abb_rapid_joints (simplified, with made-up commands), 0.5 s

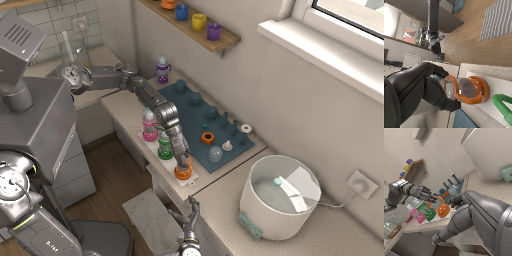R joints 40 25 -49 57 134 -72 -17, 498 -47 91, -64 76 -13, 76 65 0, 76, tips 13 -5 105, 18 83 105, 3 84 105, -10 84 102, -24 84 88. L joints 41 55 -55 115 63 -50 -36, 495 151 102, 40 7 -91, -19 98 -1, 53, tips 13 -6 104, 20 -70 106, 6 -71 105, -9 -36 47, -18 -35 43. Torso joints 823. Base. Camera 516 -572 1028, 0 70 -72, 100 5 5
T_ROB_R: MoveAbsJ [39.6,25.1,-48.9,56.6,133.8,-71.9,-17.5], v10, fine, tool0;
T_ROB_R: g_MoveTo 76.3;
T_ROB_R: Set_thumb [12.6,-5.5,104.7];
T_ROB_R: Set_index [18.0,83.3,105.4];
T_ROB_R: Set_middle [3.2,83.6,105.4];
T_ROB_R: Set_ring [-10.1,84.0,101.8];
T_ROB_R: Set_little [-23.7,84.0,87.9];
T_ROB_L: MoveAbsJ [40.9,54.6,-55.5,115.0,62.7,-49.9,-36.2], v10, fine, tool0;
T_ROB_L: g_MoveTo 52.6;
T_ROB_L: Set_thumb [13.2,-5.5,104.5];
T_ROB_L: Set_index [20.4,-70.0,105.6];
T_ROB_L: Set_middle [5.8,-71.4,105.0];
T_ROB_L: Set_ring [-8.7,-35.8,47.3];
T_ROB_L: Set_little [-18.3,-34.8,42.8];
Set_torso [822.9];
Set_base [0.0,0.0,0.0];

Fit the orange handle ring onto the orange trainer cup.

T_ROB_R: g_MoveTo 76.2;
T_ROB_R: Set_thumb [12.7,-5.7,104.9];
T_ROB_R: Set_middle [3.3,84.2,105.3];
T_ROB_R: Set_ring [-10.1,83.7,101.8];
T_ROB_R: Set_little [-23.6,84.3,87.7];
T_ROB_L: MoveAbsJ [40.9,54.4,-55.5,114.8,62.7,-50.0,-36.2], v10, fine, tool0;
T_ROB_L: g_MoveTo 55.2;
T_ROB_L: Set_thumb [13.1,-4.4,104.5];
T_ROB_L: Set_index [20.5,-71.2,105.5];
T_ROB_L: Set_middle [5.8,-72.5,105.1];
T_ROB_L: Set_ring [-8.8,-36.1,47.2];
T_ROB_L: Set_little [-18.0,-34.8,42.7];
